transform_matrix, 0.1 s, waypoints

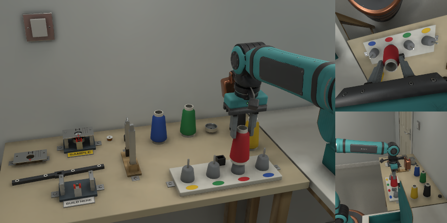R 517 -135 152, 0 0 -100, 31 95 0, 43. Camera -184 581 734, 74 -48 -47, -54 -84 1
matrix: -0.951 0.310 -0.004 0.517 0.310 0.951 -0.001 -0.135 0.004 -0.003 -1.000 0.152; gripper: 0.043

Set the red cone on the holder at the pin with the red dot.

matrix: -0.951 0.309 -0.002 0.516 0.309 0.951 0.004 -0.135 0.003 0.004 -1.000 0.116; gripper: 0.037
